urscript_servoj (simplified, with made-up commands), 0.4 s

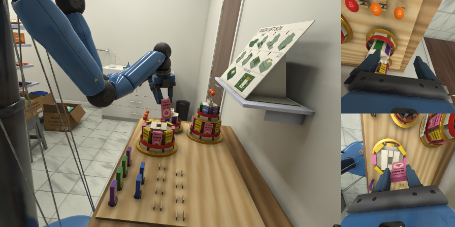R joints -38 29 96 0 -113 121, 501 113 255, 17 12 -98, 98 11 18, 43. L joints 34 14 99 17 -96 -43, 526 434 165, 39 -9 -91, 24 97 0, 92. Torso joints 801. Base. Camera 339 -821 523, 20 92 -33, 98 -17 11
right: servoj([-0.6639, 0.4976, 1.6784, -0.0041, -1.9667, 2.1160])
right: rq_move(140)
left: servoj([0.5888, 0.2425, 1.7253, 0.3019, -1.6708, -0.7574])
left: rq_move(5)
set_torso([0.801])
set_base([0.000, 0.000, 0.0000])

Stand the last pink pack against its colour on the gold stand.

right: servoj([-0.7596, 0.6726, 1.3179, 0.0021, -1.8947, 2.4635])
right: rq_move(147)
left: servoj([0.5886, 0.2431, 1.7241, 0.3022, -1.6706, -0.7573])
set_base([0.000, 0.000, 0.0003])
